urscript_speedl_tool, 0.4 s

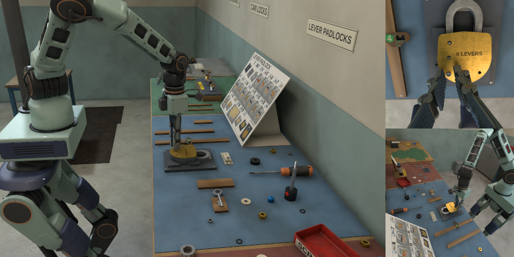R -53 528 1007, 0 100 0, 36 0 -93, 17. Base. Camera 590, 1 43 90, 100 -1 0

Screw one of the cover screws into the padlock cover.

speedl(in_tool([0.001, 0.000, -0.001, 0.00, 0.00, -0.05]), a=5)
rq_move(240)
set_base([0.000, 0.000, 0.000])
